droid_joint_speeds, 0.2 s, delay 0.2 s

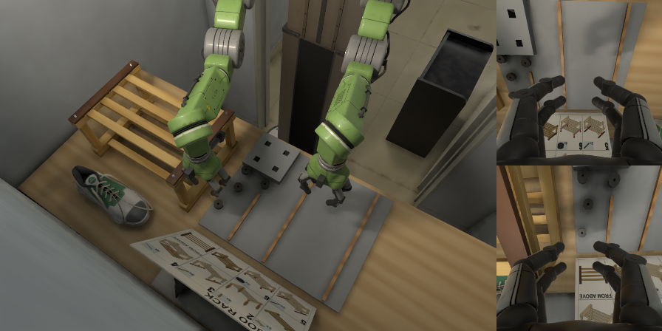R joints -24 18 38 52 126 140 59, 548 8 176, -2 -1 -100, -1 100 -1, 43, tips 18 -29 147, 18 30 147, -18 30 147, -18 -30 147. L joints 13 -39 85 65 124 143 22, 413 277 193, 0 1 -100, -2 100 1, 43, tips 18 29 147, 18 -30 147, -18 -30 147, -18 30 146. Torso joints 828. Base. Camera 822 372 1024, -38 -31 -87, -57 82 -4

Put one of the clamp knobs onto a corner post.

[0.01, 0.29, -0.51, -0.23, 0.41, -0.70, 0.40, 0.66, 0.000, 0.000, 0.000, 0.000, 0.000, 0.000, 0.000, 0.000, 0.000, 0.000, 0.000, 0.000, 0.00, 0.00, 0.00, 0.00, 0.00, 0.00, 0.00, 0.66, 0.000, 0.000, 0.000, 0.000, 0.000, 0.000, 0.000, 0.000, 0.000, 0.000, 0.000, 0.000, 0.000, 0.000, 0.000, 0.00]
